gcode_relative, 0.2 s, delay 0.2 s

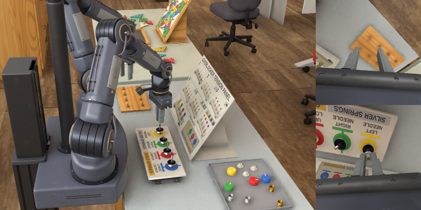R 321 164 961, 0 0 -100, -35 94 0, 12. L 200 420 1042, 0 0 -100, -66 76 0, 39. Base. Camera 118 -1280 1839, 12 87 -49, 99 -12 1

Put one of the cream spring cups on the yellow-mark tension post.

T1 G91 G1 X-0.9 Y-0.7 Z-3.5 A0.0 B0.0 C0.0 S6.9
